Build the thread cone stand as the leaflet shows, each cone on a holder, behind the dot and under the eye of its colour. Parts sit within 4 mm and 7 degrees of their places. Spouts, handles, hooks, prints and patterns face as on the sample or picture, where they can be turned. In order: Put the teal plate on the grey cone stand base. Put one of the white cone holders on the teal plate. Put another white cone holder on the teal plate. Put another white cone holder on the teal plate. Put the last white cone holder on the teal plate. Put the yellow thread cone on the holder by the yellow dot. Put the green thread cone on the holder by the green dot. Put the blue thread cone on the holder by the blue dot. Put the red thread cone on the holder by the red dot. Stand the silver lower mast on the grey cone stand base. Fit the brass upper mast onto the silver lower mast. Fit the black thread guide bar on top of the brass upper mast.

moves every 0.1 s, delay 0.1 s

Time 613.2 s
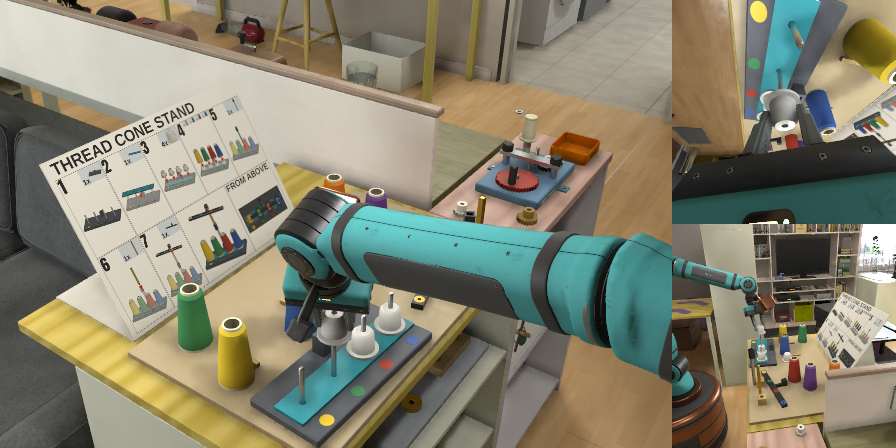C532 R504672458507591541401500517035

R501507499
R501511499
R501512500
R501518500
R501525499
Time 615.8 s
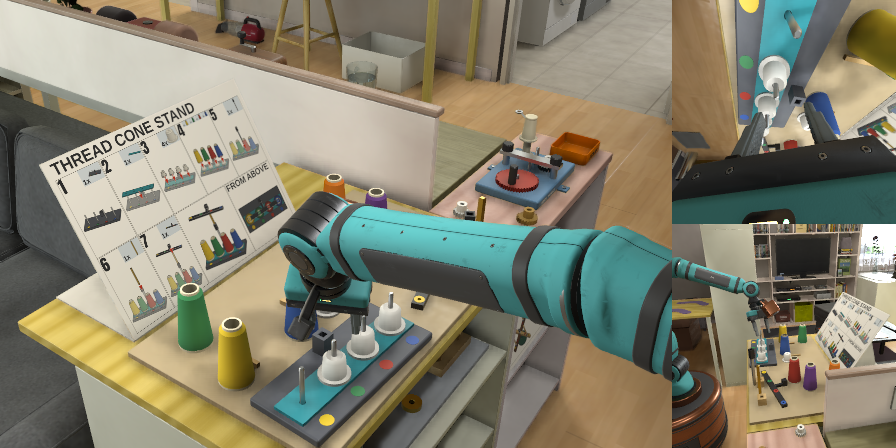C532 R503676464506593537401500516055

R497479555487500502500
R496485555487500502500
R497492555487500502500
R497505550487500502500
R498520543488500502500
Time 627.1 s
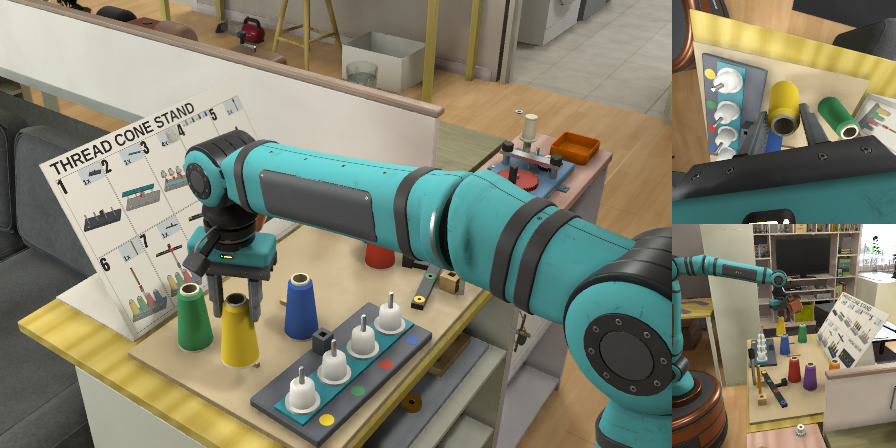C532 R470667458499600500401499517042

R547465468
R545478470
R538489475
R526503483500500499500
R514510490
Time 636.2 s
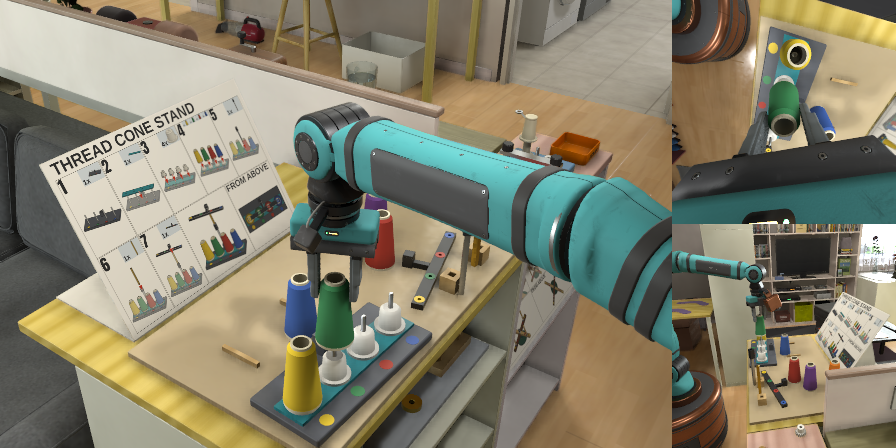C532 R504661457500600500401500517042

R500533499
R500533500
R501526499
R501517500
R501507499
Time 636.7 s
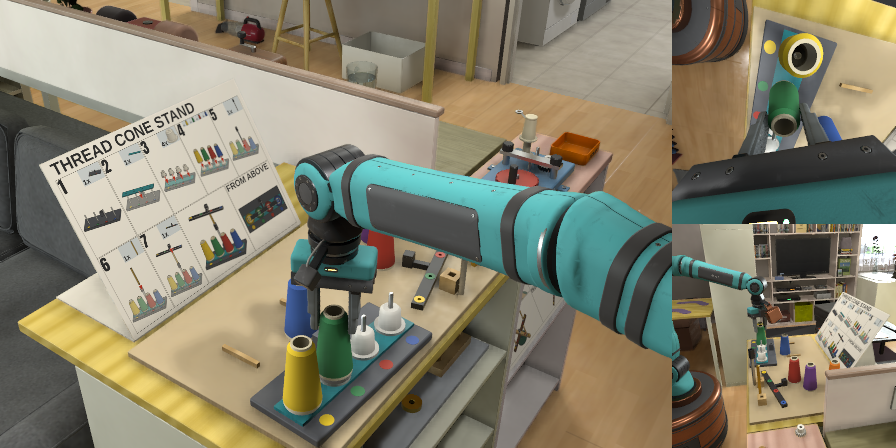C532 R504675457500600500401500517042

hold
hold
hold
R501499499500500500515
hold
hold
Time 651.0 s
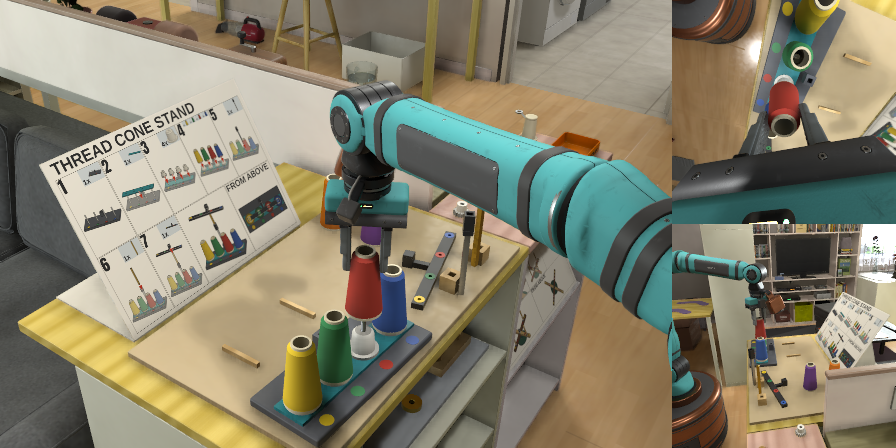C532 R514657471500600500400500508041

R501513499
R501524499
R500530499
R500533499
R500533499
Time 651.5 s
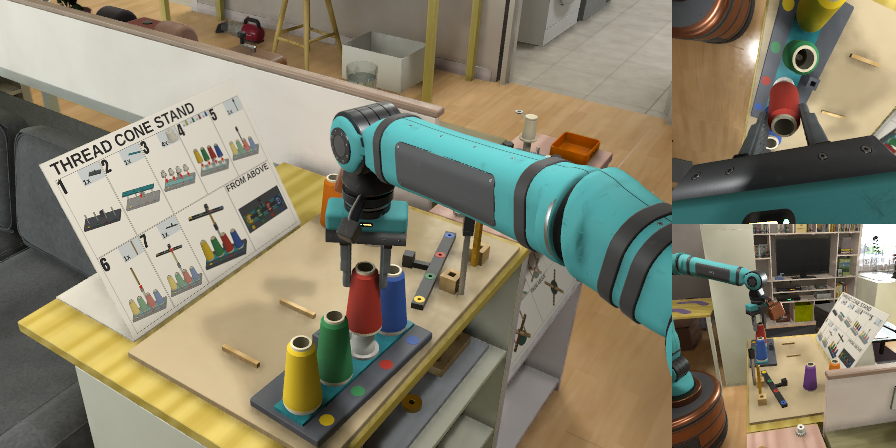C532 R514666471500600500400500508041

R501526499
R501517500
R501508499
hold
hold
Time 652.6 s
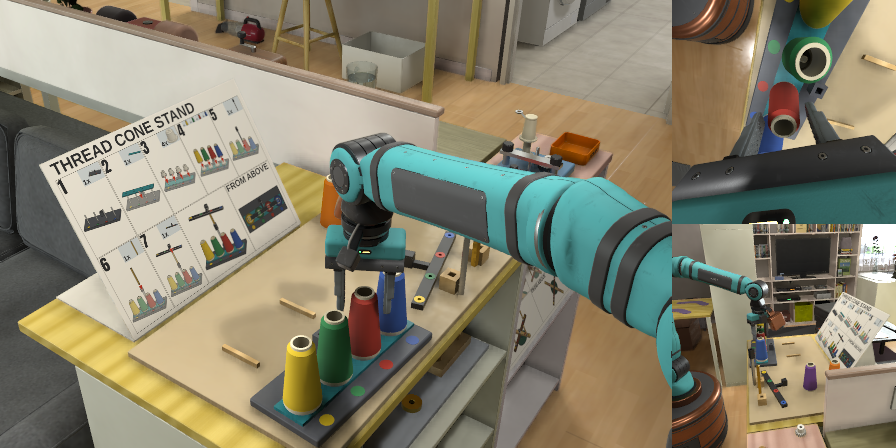C532 R514676471500600499400500508057

R501487500
R501477500
R501468499
R507465505500500500494
R516465514
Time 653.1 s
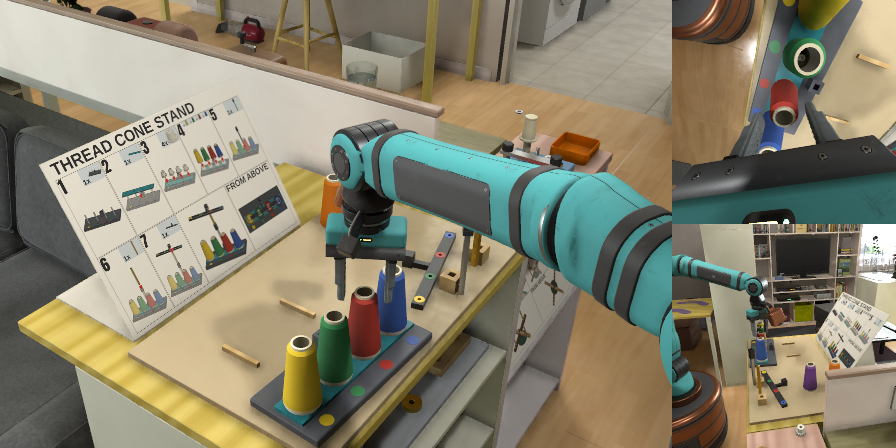C532 R515670471500600499400500508057

R527470525500500500494
R536475533
R542479539501500500494
R545482542
R545485542
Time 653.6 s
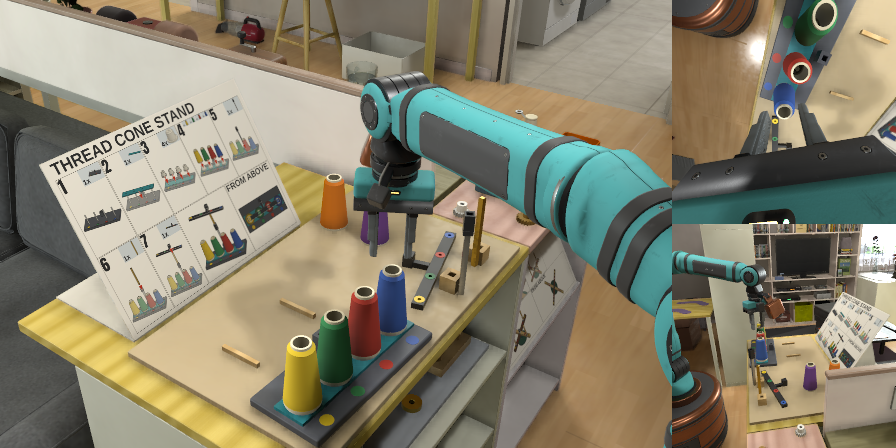C532 R526657482499600500400500508039

R546488542
R546490543
R546492543
R544496541
R540501537
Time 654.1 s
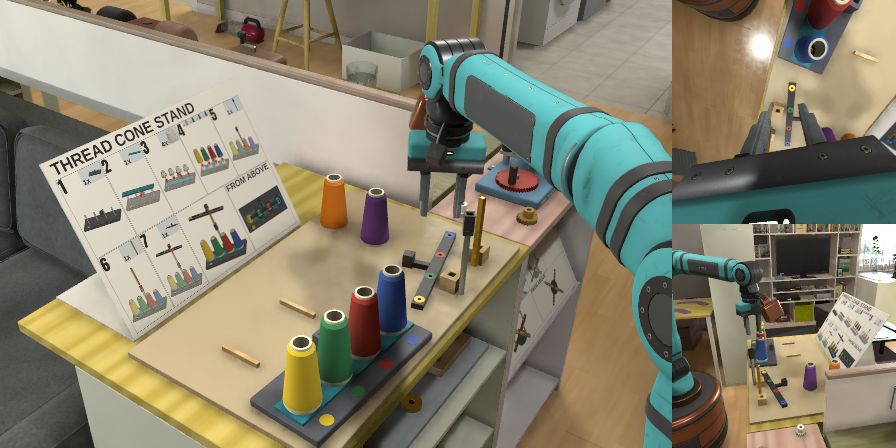C532 R546652502499600500400499508039

R531506528
R519511517
R509511507
hold
hold
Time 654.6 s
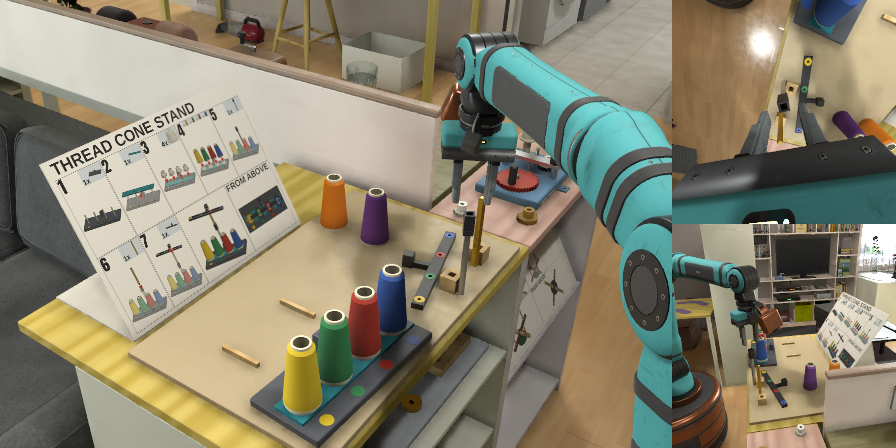C532 R559655514499600500400499508039

hold
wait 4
R499499499
hold
hold
R499506498
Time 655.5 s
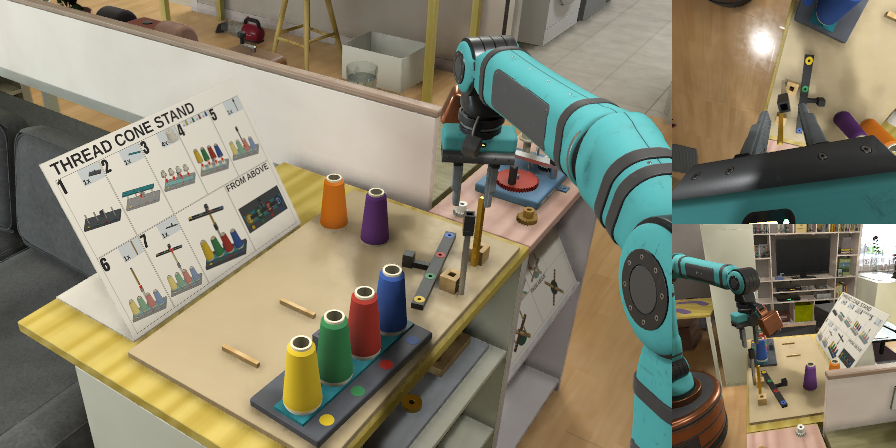C532 R559656514500600500400500508039

R499515498
R499528498
R499535499
R500534499
R500527499
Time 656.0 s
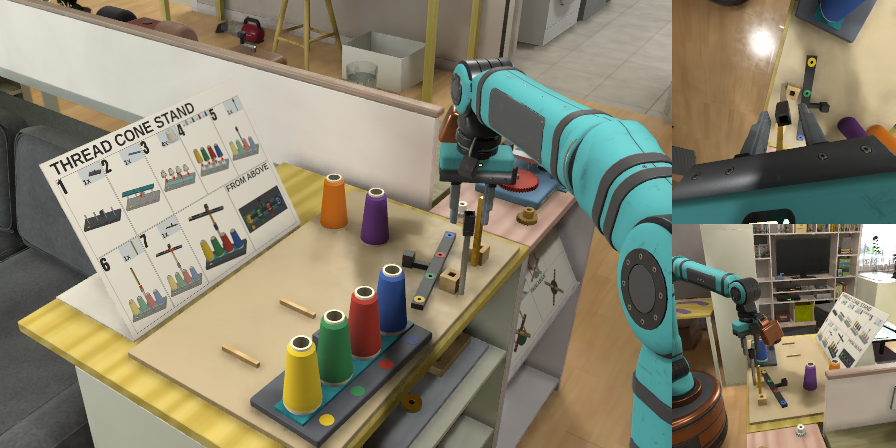C532 R558666514500600500400500508039

R500515499
hold
hold
R500498499500500500461
hold
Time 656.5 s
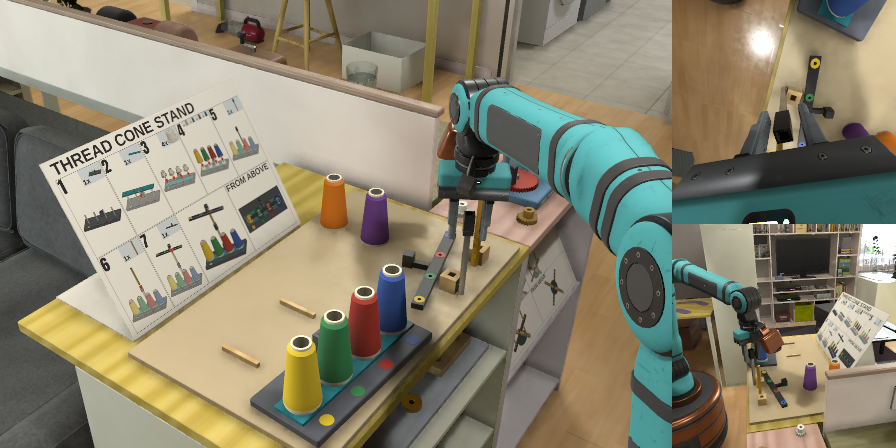C532 R558672514500600500400500508039

hold
hold
R499497498
R499490498
R499479498
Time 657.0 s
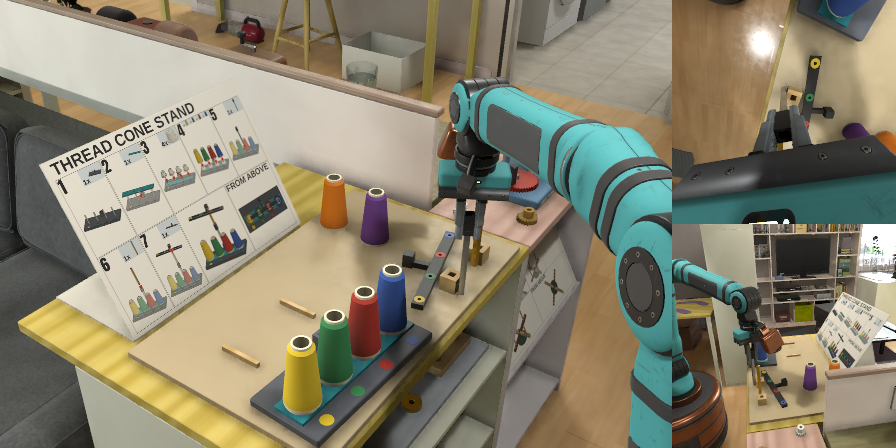C532 R558672514500600500400500508017

R498465498
R494456497
R487460495
R479472493
R465486489500501500500
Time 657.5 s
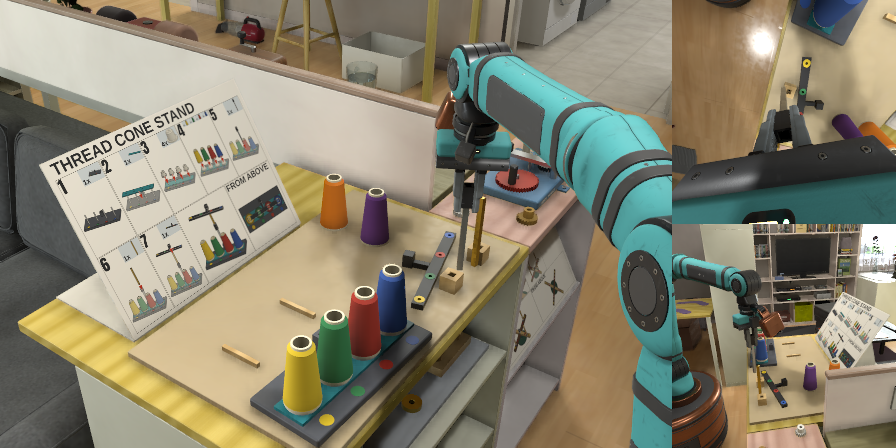C532 R556657513500600500400500508017

R452493486500503500500
R441496481500509500500
R437496477500514500500
R437496471500518501500
R439496466500520501500
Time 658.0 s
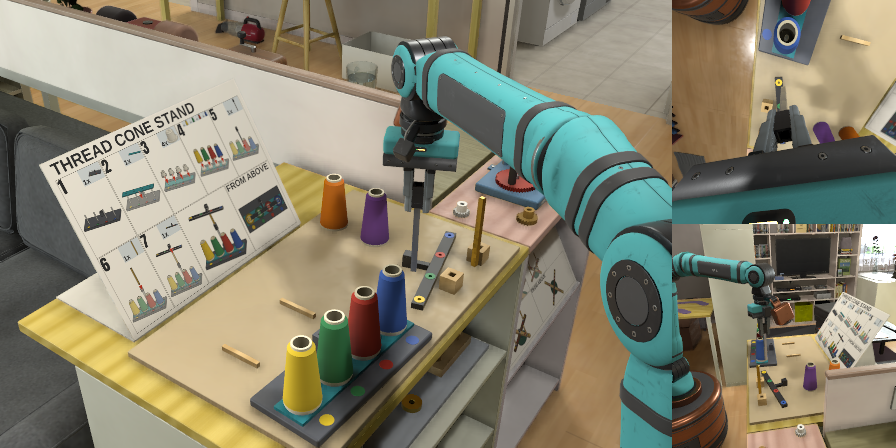C532 R533654506500600500402500520017

R444496459500520501500
R449496453500520500500
R454496448500520500500
R458497446500520500500
R463497450499517501500
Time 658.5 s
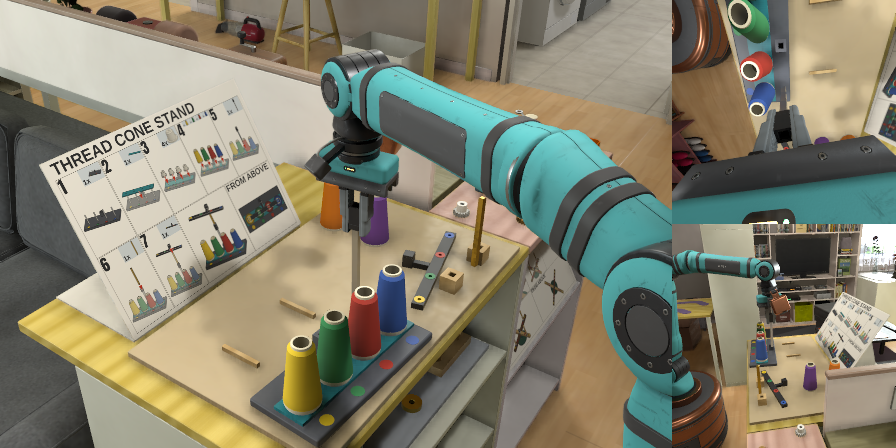C532 R509653486501600501413500549017

R470500457499512501500
R480506471499507501500
R489511483
R496509493
hold
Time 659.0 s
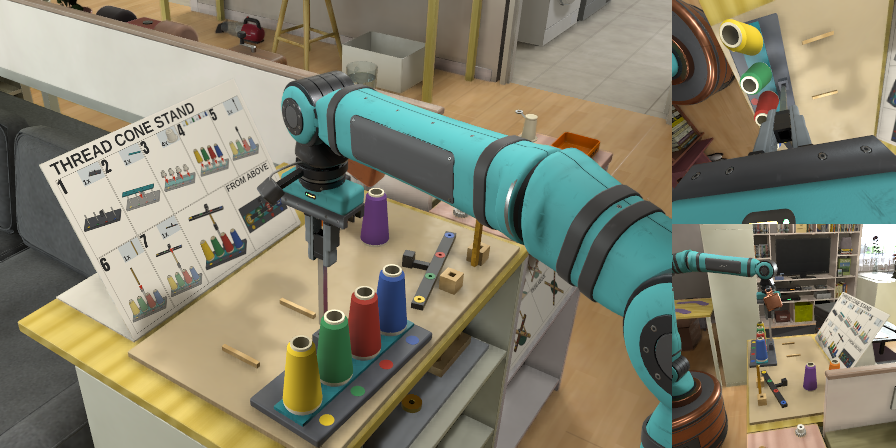C532 R499656472500600500421500561017

R501500499
hold
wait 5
R501498500
R502498500
hold
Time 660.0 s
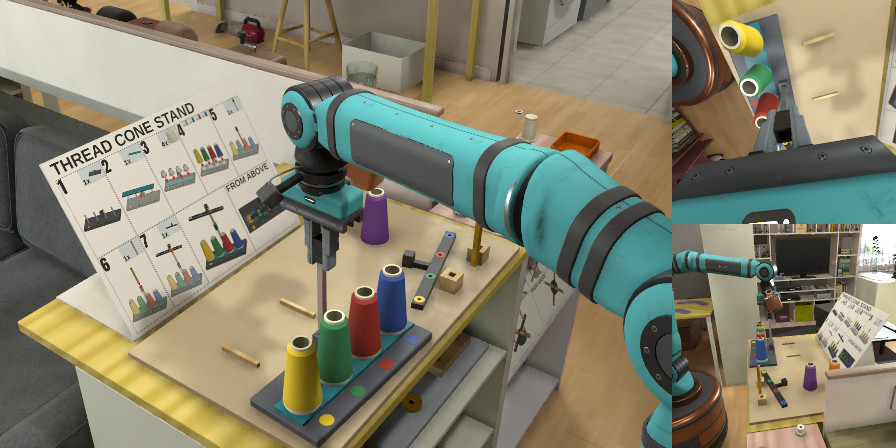C532 R499656471500600500421500561017

hold
hold
R501503499
R501506500
R501508500
R500508500
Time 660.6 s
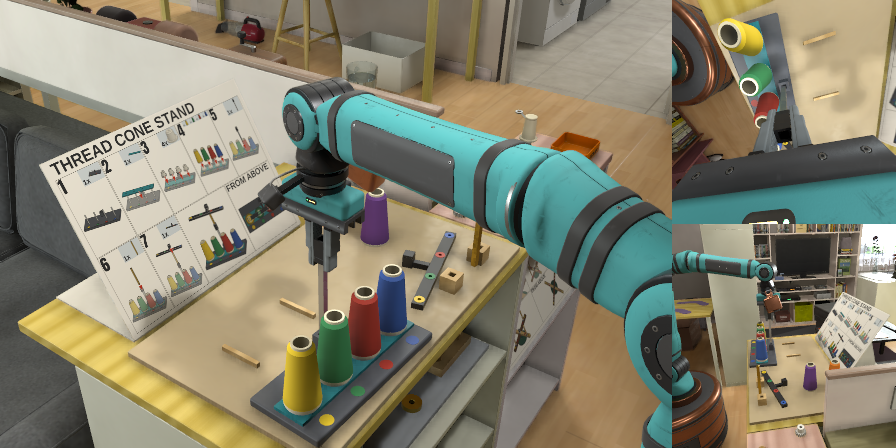C532 R499657472500600500421500561017

R500508499
R500509499
R501511499
R501515499
R501518499
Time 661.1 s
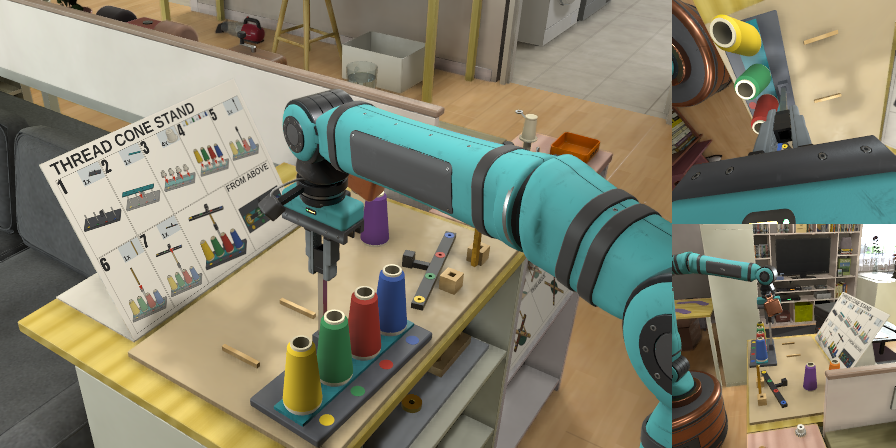C532 R499661472500600500421500561017

R501519500500500500500
R501517499
R501513499
R501505499
R501500500
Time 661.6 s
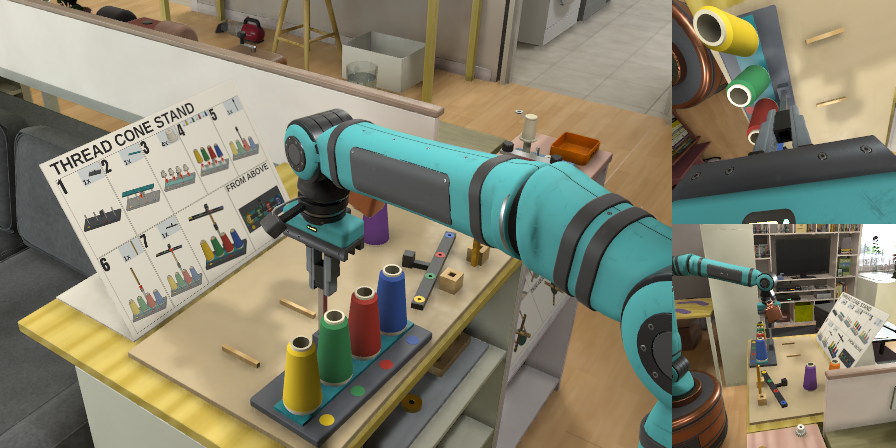C532 R499668472499600500421499561017

hold
hold
R501499499
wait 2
R501499499500500500515
hold
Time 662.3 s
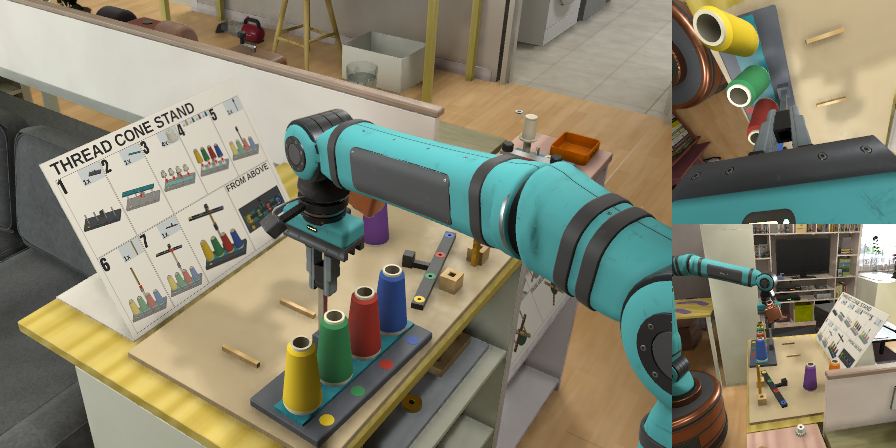C532 R499668472499600500421499561017

hold
hold
R500495499
R500487499
R500476499
R501464500
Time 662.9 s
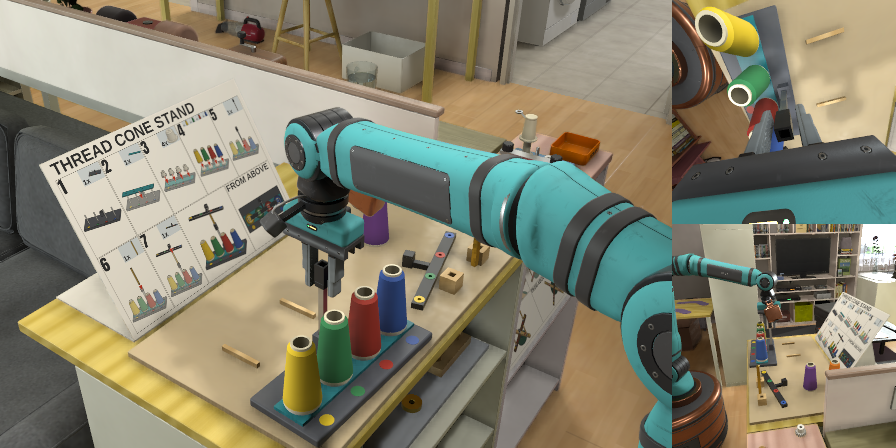C532 R499667472499600500421500561032

R503460502
R508464505
R517474514500501499500
R529482525
R539488535500502500500
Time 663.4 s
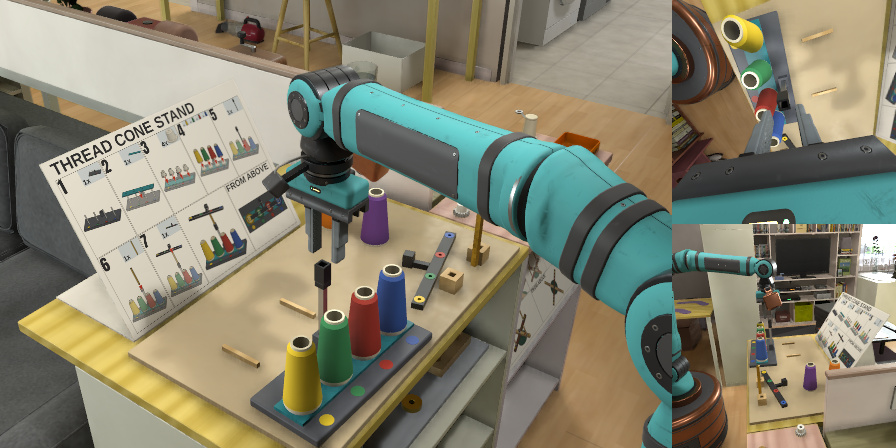C532 R501652473499600500421499561032

R546493540500502500500
R548496542500503500500
R549499543500503500500
R549501543500503500500
R549502543501503499500
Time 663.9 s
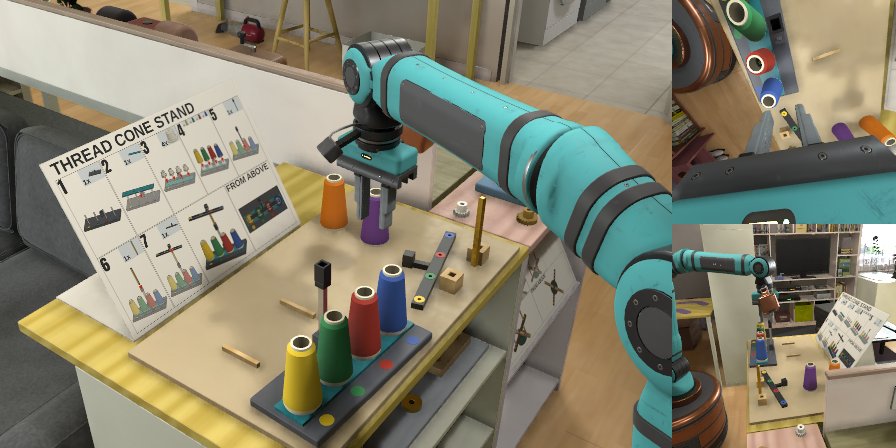C532 R520649491499600500423500564032

R549503543501503499500
R548503543501503499500
R548505543500503500500
R548505543500503500500
R548507543500503499500
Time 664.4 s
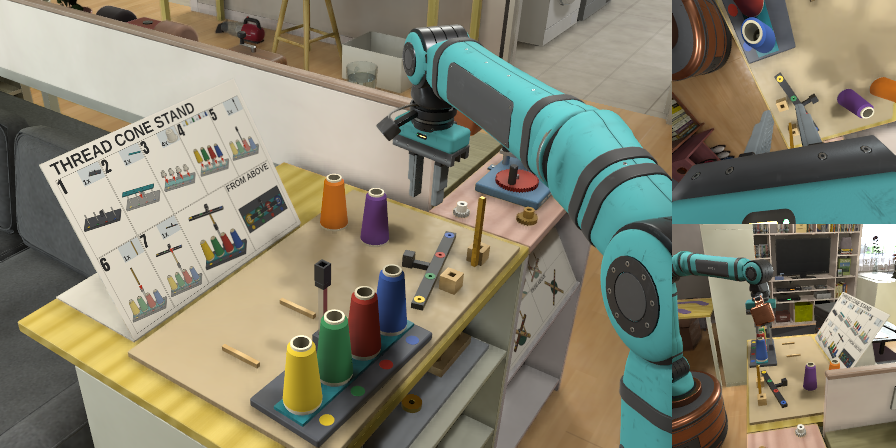C532 R541651511499600500426500568032

R548508542501503499500
R545510540
R542513537501502500500
R533515529
R521516518
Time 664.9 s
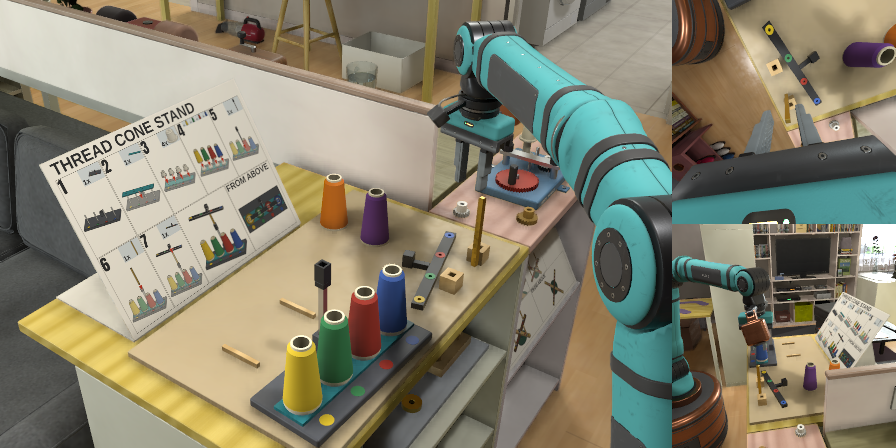C532 R562655530499600500429500570032

R510512508
hold
R500501500
hold
hold
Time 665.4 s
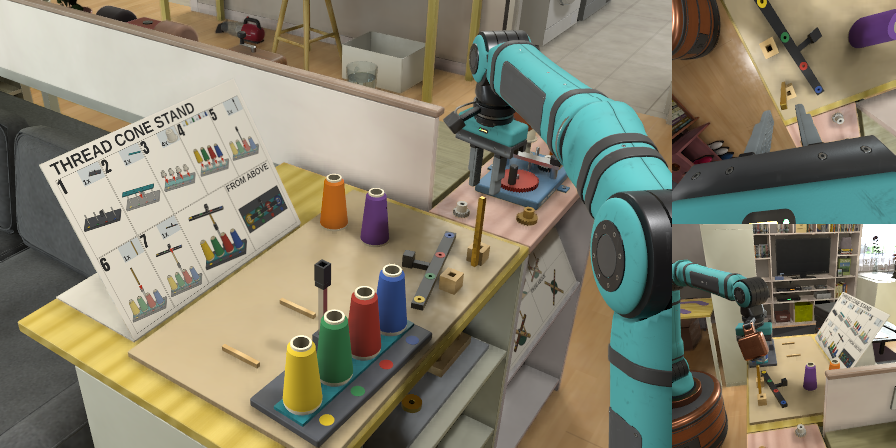C532 R568661535500600500429500571032

hold
hold
hold
R499498498
hold
hold
R499499498
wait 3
R500504499
R500511499
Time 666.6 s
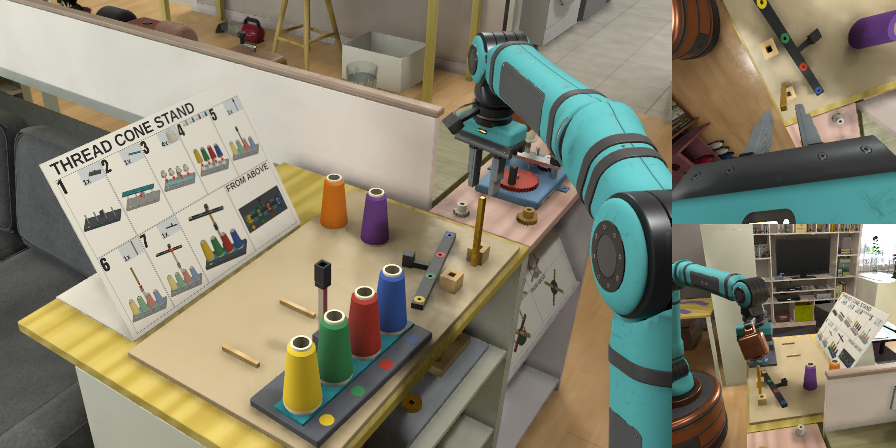C532 R567661535500600500429500571032

R499521499
R499528498
R499533498
R500533498
R500527499
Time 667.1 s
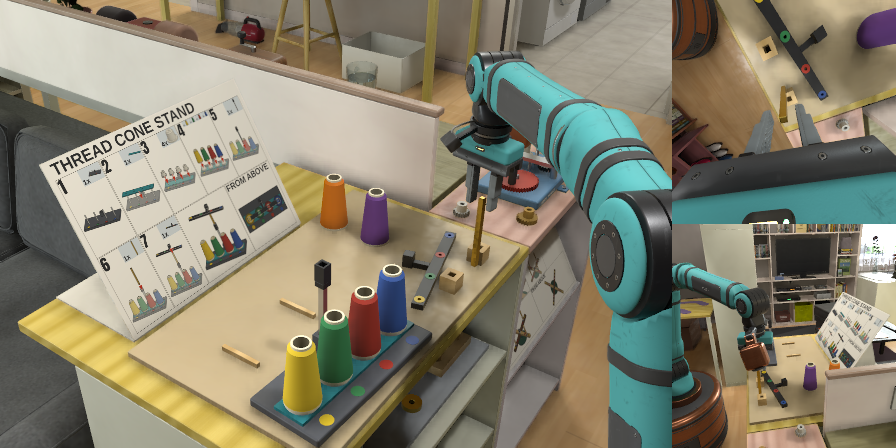C532 R567670535500600500429500571032

R500520499
R500511499
hold
hold
R499498499500500500468
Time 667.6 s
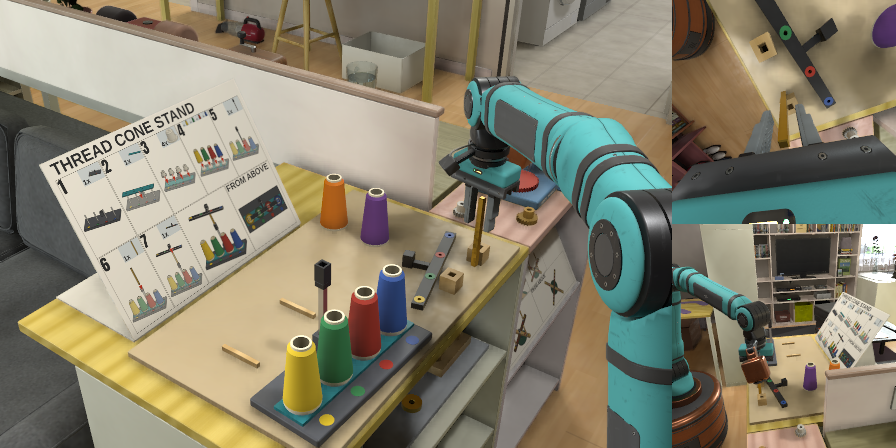C532 R567680535500600500429500571032

hold
hold
hold
R500497498
R500490498
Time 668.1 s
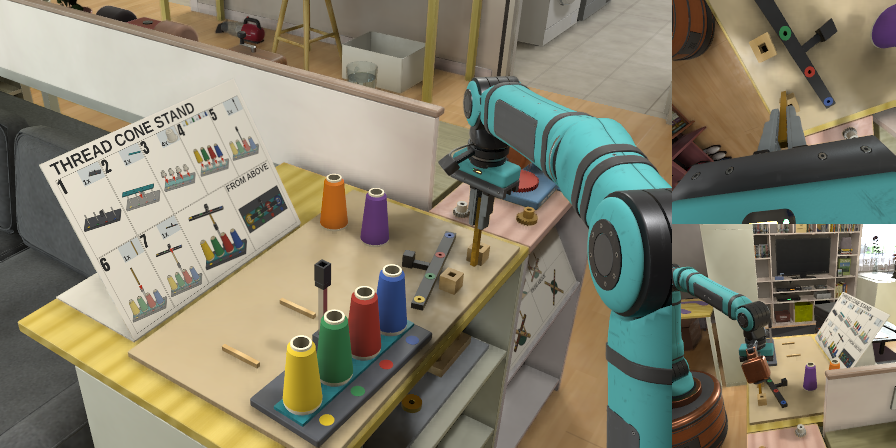C532 R567679535499600500429500571009

R500480498
R497464497
R494452494
R489442489
R484439484
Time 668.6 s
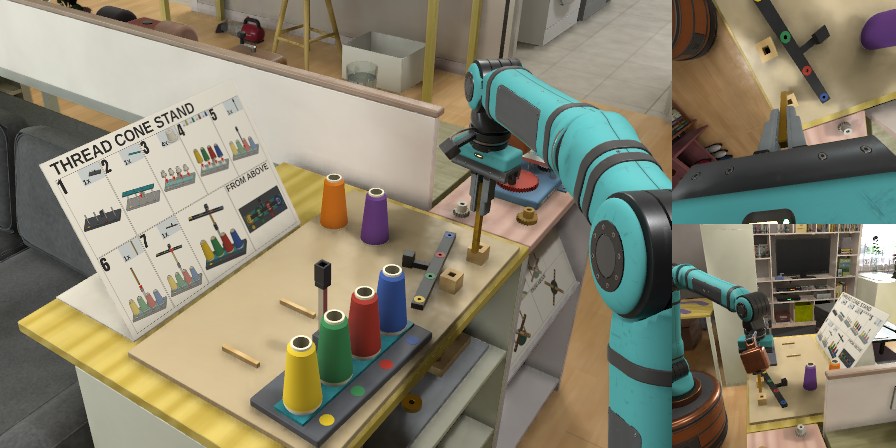C532 R566669535499600500429500571009

R477441478
R471446472
R465453467500499500500
R461459463500498500500
R457467460500497500500
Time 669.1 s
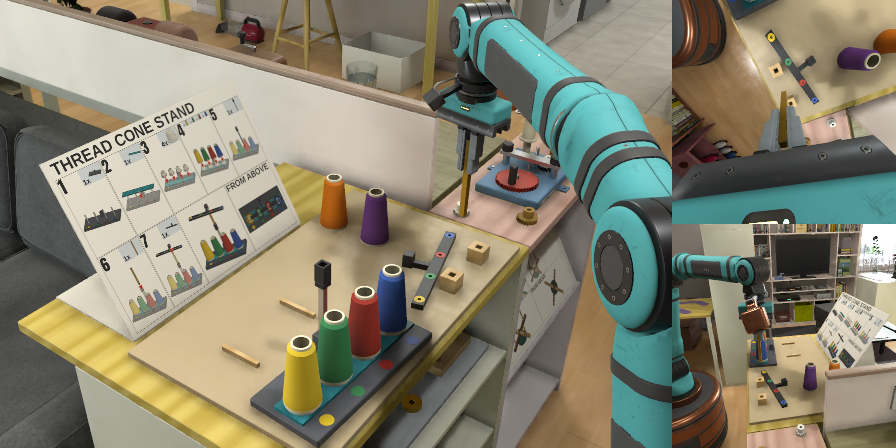C532 R556645525500600500429500571009

R455472458500497500500
R454478456500497500500
R453481456500497500500
R452485455499497501500
R452487455499497501500
